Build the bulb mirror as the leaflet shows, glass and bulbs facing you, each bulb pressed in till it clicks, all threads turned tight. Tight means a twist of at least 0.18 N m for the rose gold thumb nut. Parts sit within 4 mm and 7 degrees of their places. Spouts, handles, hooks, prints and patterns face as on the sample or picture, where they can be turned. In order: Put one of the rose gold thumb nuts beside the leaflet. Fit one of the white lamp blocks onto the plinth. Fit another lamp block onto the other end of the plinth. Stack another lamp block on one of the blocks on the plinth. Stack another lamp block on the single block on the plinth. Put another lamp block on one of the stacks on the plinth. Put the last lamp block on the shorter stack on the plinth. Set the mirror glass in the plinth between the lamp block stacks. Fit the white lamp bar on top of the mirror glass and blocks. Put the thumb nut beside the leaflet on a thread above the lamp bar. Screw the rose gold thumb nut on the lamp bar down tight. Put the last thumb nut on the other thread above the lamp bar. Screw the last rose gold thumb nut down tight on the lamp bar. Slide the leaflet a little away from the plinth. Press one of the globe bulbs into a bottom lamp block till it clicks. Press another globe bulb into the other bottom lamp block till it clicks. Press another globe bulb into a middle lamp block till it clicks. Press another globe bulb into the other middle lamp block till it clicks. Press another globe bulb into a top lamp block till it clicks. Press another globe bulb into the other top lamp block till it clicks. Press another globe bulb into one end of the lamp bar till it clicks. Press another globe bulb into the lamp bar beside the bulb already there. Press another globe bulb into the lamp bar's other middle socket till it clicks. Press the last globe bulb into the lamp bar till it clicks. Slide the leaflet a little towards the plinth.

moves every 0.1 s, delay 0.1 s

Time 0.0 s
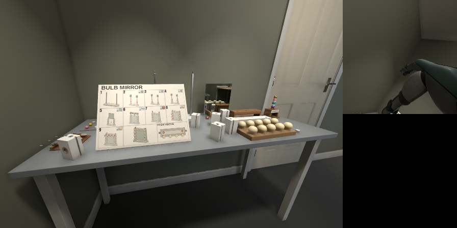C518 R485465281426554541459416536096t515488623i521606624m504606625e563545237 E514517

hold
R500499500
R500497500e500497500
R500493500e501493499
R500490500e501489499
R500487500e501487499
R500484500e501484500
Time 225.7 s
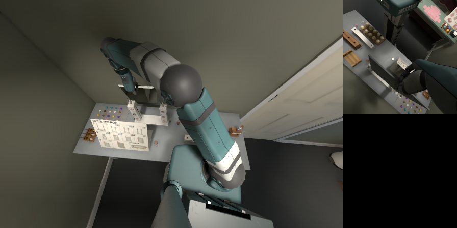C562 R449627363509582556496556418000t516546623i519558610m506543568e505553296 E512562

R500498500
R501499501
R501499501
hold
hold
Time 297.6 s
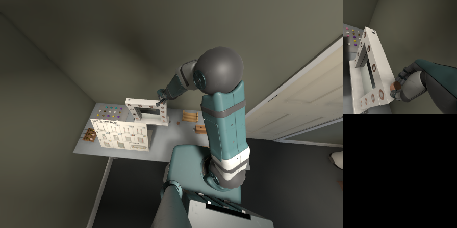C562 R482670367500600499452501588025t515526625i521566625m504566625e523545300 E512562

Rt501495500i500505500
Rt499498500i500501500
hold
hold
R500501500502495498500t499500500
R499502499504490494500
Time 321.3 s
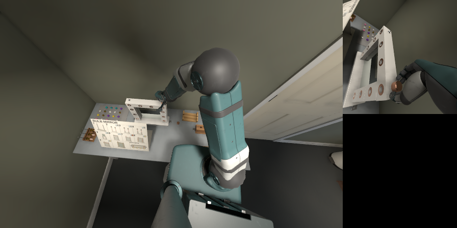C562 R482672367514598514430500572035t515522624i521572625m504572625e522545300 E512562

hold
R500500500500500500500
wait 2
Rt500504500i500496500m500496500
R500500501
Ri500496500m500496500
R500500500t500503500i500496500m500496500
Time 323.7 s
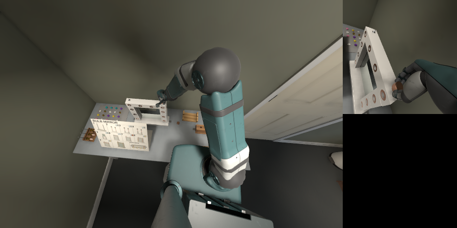C562 R482671367498600499455500589018t510529624i521560624m505563625e523546301 E512562

R505499502496514509500
R504499502498509506500t513529489m500488496
hold
hold
Rt511522493i499489496m500491497
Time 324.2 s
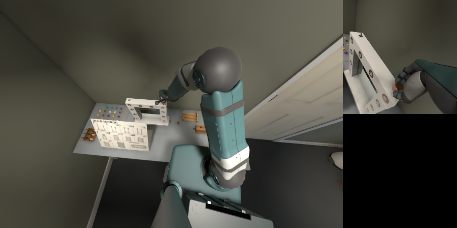C562 R482671367486599496471500596018t509529623i521560624m505564625e524546301 E512562

Rt504508498i500496499m500497499
Rt500499500i500501500m500501500
Rt500497500i500503500m500503500
Rt500496500i499505500m500505500
Rt503494500i499510500m500508500
Rt505494500i500510500m500505500
R500500499t505497501i500507501
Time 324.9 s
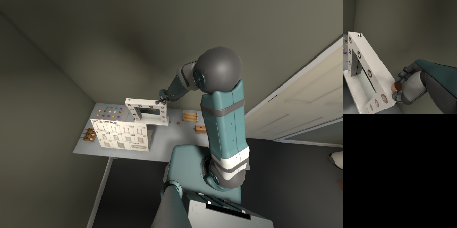C562 R482671367486599496471500596032t510523624i520568625m505571625e524546301 E512562

Rt503500501i501502501
hold
Rt501501500i500499500
Rt501501500
hold
Rm499500501
hold
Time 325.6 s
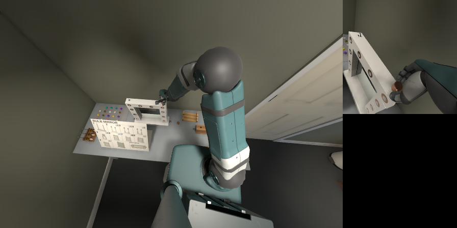C562 R482671367486599496471500596035t515522624i521572626m504572625e524546301 E512562

hold
R500496500t500499500i500501500m500501500
R500491500
R501482500
R503477501
R513485504500502499500
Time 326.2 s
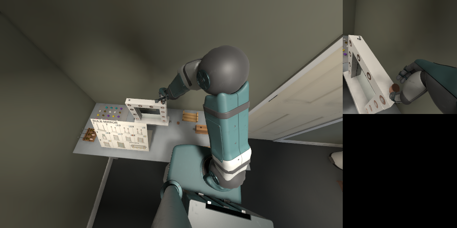C562 R483666367486599496471500596037t515521624i521573626m504573626e525543298 E512562

R524498509500503498500
R530516511500504498500
R531532509501504498500
R527542504501502498500
R522545499501501497500
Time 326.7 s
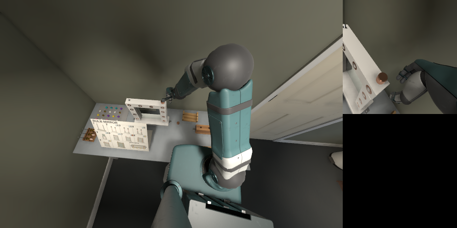C562 R496675371489599498477500597037t515521624i521573626m504573626e528547304 E512562

R518547494
R517548491501500498500
R515548490501499498500
R514548489500499497500
R514548488500499497500
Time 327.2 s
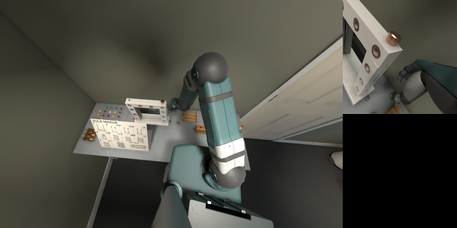C562 R504698367493600498477500597037t515521624i521573626m504573626e526559317 E512562

R514548488501499498500
R513547488501499498500
R513547488501499498500
R513546487501499498500
R512544488501499498500
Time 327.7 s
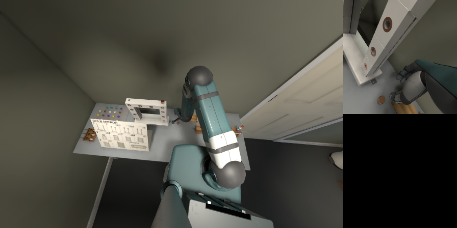C562 R511724361497600499475500597037t515521624i521573626m504573626e525581330 E512562

R510537490
R508529491500500499500
R506520494500500499500
R504512497
R502505499
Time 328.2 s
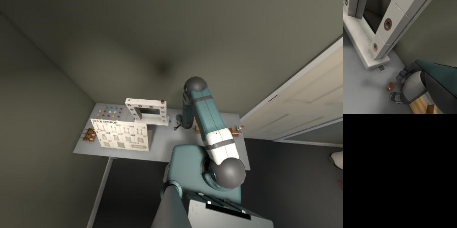C562 R516741356500600500474500597037t515521624i521573626m504573626e525600336 E512562

hold
hold
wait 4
R500502502
R499506505
R497511509
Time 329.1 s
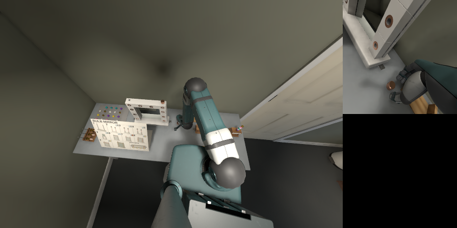C562 R516742357500600500474500597037t515521624i521573626m504573626e525602336 E512562

R496515511500499500500
R498516509
R499515505
R500514502
R500512500
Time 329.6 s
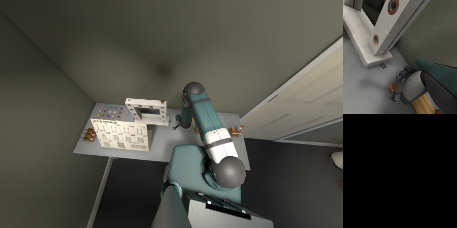C562 R515750361500600499473501596037t515521624i521573626m504573626e525608337 E512562

R500509500
R500507500
R500504500
hold
hold
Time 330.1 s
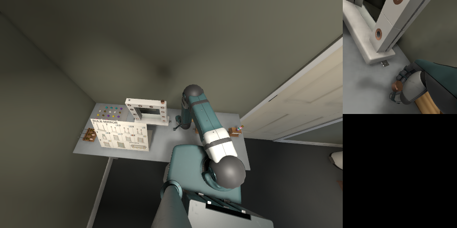C562 R514754361500600500473500596037t515521624i521573626m504573626e525613337 E512562

Rt500505500i500494500m500494500
hold
Rt500505500i500494500
Rt500505500i500494500m500494500
Rt500504500i500494500m500494500
Rt500504500i500493500m500494500
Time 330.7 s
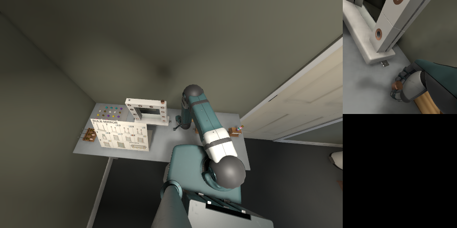C562 R515754361500600500473500596024t515527625i521565626m504565626e525613337 E512562

Rt500499500i500499500
Rt501509498i500494498m500498499
Rt502517495i500490496m500497498
Rt502523493i499486495m500495497
hold
Ri499486495m501494497
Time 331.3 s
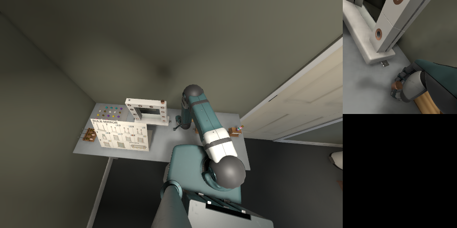C562 R515754361500600500473500596019t515528624i521563626m504562625e525613337 E512562

Rm501494498
hold
hold
hold
hold
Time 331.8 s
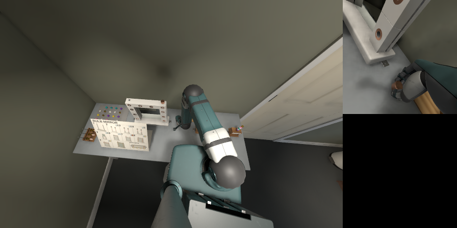C562 R515754361500600500473500596019t514528624i521563626m504562625e525613337 E512562

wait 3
R501497500
R501493500
R500487500
R500481500501500500500t504521494
R500478500
R500479501
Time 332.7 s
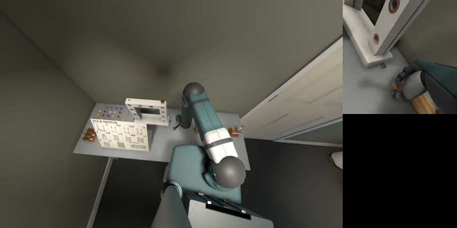C562 R515748361500600500473500596019t514528624i521563626m504562625e525608337 E512562

R500484500
R500490500
hold
R500499500
hold
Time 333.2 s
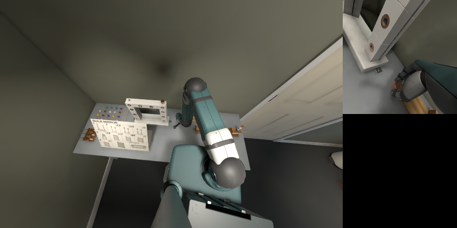C562 R515741361500600501473499596019t515528624i522563626m504562625e525601336 E512562

hold
R499495502
R497490505499499499500
R494481510498497498500
R492473514497496497500
R489463518496495497500
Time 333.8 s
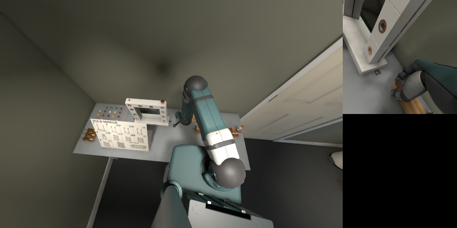C562 R513735364502600499471502596019t515528624i522563626m504562625e525592334 E512562

R487457522496494496500
R485453524496494496500
R483453524495494496500
R481453524495494496500
R478454524495493496500
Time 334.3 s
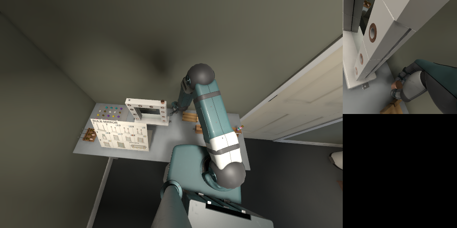C562 R506714374509599492462511592019t515528624i522563626m504562625e524575327 E512562

R473457522495493497500
R468459519495493497500
R464463513497493498500
R460467507499493499500
R456470503500493500500
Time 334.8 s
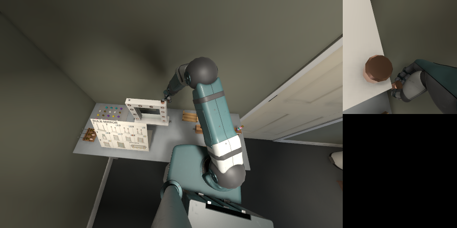C562 R492692385516598486451520585019t515529624i522563626m504562625e521565319 E512562

R453471502501493501500
R451473500501493502500
R450475498502494502500
R450476495502494503500
R450477493502495503500
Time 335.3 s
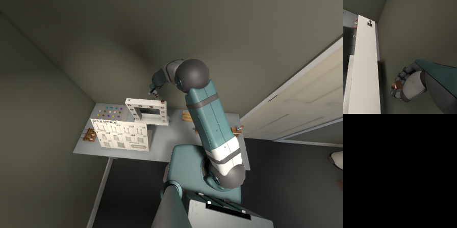C562 R464675386516598490440518578019t515529624i522563626m504562625e511562312 E512562

R449480490502495504500
R449482487503495504500
R449484483503495505500
R450485481503495506500
R453487480503496506500
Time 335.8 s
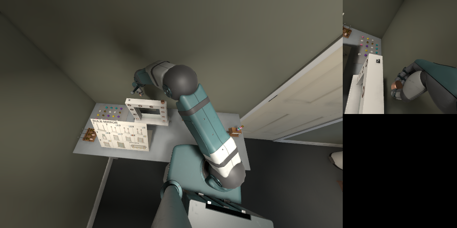C562 R440666380510599495432511573019t515529624i522563626m504562625e504562307 E512562

R457489481503496506500
R469495486502498505500
R482502491501500504500
R492507495501500503500
R497509498
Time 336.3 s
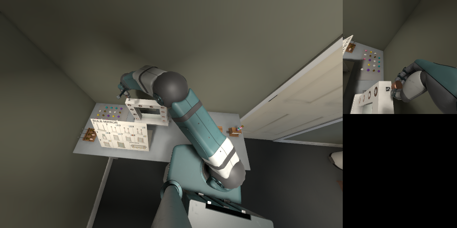C562 R421662373501600499428501569019t515529624i522563626m504562625e498564303 E512562

R499507499
hold
R501500500t502521493i499485495
hold
hold
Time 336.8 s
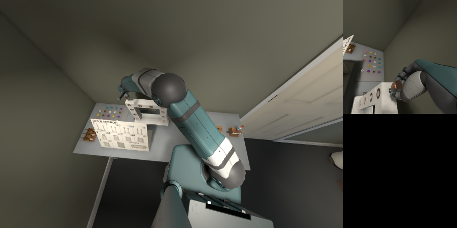C562 R420665372500600500428500569019t515529624i522563626m504562625e497565303 E512562

hold
hold
R501503500
R501506501
R501507502
R500507501
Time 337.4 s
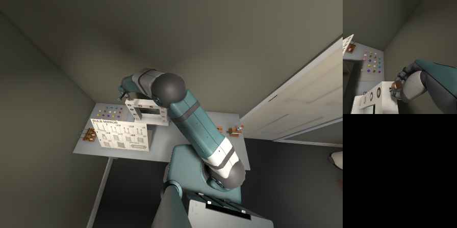C562 R420667372500600500428500569019t515529624i522563626m504562625e497566304 E512562

R500506500
R500504500
R501503500
R501503500
R500503500
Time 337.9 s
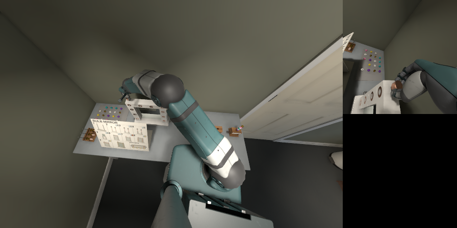C562 R420669373500600500428500569019t515529624i522563626m504562625e496567305 E512562

hold
hold
R500501500
R500502500
R500503500
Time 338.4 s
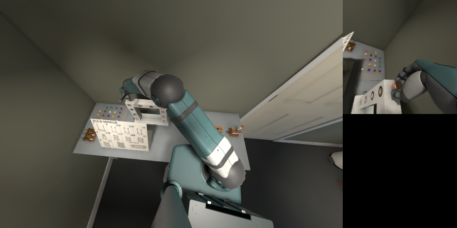C562 R420670373500600500428500569019t515529624i522563626m504562625e496567305 E512562

hold
R500501500
hold
hold
R500500501497506503500t503529489i498480493m500492497
R501500501494512506500t504532487i498478491m500491496
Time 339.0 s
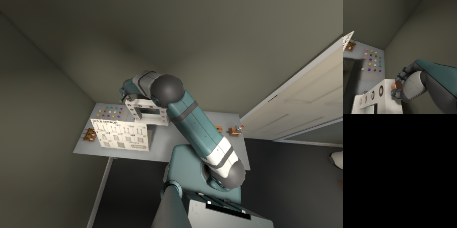C562 R420671372500600500429500570019t515528624i522563626m504562625e496568305 E512562

R502500502493514507500t505533487m500490496
R502501502494514508500
R502501501494514509500m501491496
R502501500494514509500t505533486
R502501500495513509500
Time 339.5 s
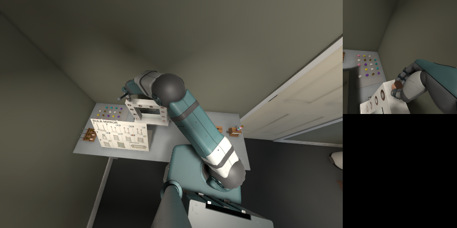C562 R420671373483598490449500586018t515529624i520563626m503561625e497567305 E512562

R502501500495513509500
R502501500495513510500
R502501499496512510500
R501501499498507507500
hold
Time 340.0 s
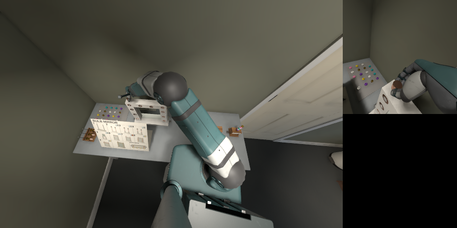C562 R421671373466593488468500595019t515529624i520563626m504562624e498565305 E512562

hold
R499500499499500500500t502525491i500483494m501493498
Rt501509498i500494499m500498500
Rt500499500i500501500m500501500
Rt500497500i499503500m500503500
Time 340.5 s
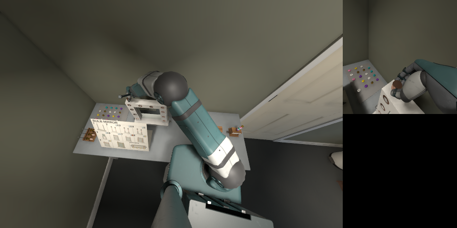C562 R421671373464592488470500595020t515528625i521564626m504562625e498565305 E512562

Rt500495500i499505500m500505500
Rt500493499i500508499m500510500
Rt500495500m500507501
Rt500498500i501503499
hold
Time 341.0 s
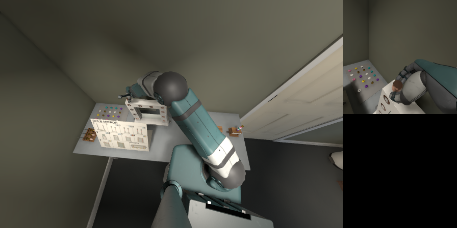C562 R421671373464592488470500595036t515521624i521572625m504571625e498565305 E512562

Rt500501500
R500500500500499499500t500501500
R499500500502495495500
R498499500503490492500
R498498499504488490500
R498498499505487490500
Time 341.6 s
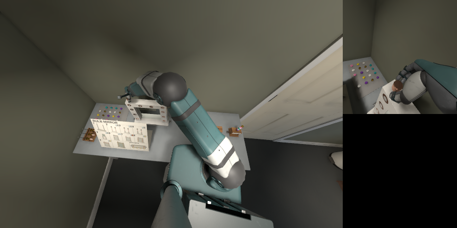C562 R421671373475596488459500591035t515522624i521572625m504571625e498566305 E512562

R499498499505487491500
R498499499505487491500
R498499499505486491500
R498499499506486492500
R499499498506486493500
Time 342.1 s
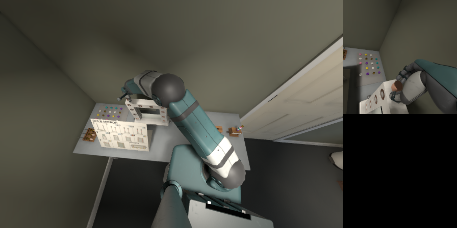C562 R420670372492599493439501579035t515522624i521572625m504571625e497567305 E512562

R499499499506487493500
R496499500504492496500
R493500500501497499500
R488500494500498500500
R486500488500497500500
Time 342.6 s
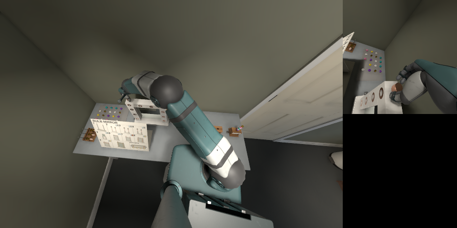C562 R418670372500600499428501569035t515522624i521572625m504571625e495568305 E512562

R490500489
R496499495500499500500
R500499500
hold
Rt500505500i500496500m500495500
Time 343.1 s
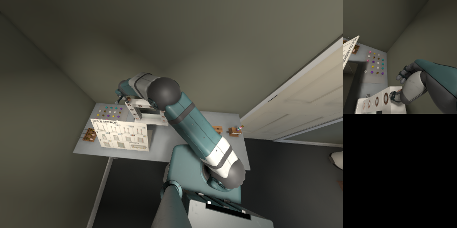C562 R415670369500600500426501567035t515522624i521572625m504571625e493569303 E512562

R502500497
R504500495t500505500i500496500m500495500
R507500495t500504500i500496500m500497500
R510500497t500506498i500496499m501497499
R515500504500502500500t500501500i500498500m500499500
